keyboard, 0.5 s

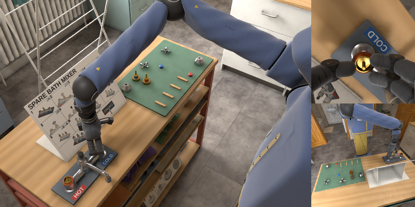R -248 1114 772, 3 100 0, 16 -1 -99, 19, tips 0 -22 159, 15 19 160, -15 19 161. Base. Camera 1192, -1 74 67, 100 1 0

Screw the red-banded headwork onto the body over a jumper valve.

> d1 r43 s1 z3 middle 0 -1 -1
